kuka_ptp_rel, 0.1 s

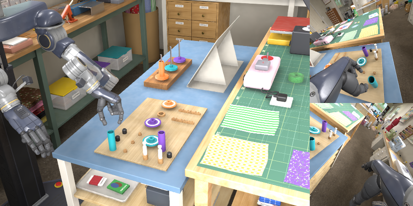R joints 43 49 -34 118 35 -115 18, 457 -259 172, 0 0 -100, 100 0 0, 96, tips 15 -12 123, 21 106 124, 4 106 125, -13 107 122, -28 104 102. L joints 6 55 -55 97 10 -112 90, 526 29 119, 15 -20 -97, -79 -61 0, 23, tips 15 -20 124, 15 -73 125, 6 -43 74, -10 -40 66, -21 -39 60. Torso joints 528. Base. Camera 1282 -827 808, -48 73 -48, 85 53 -5

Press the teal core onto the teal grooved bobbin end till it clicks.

L: PTP_REL {A1 -1.26, A2 0.20, A3 0.03, A4 -1.26, A5 -0.25, A6 0.39, A7 0.64}
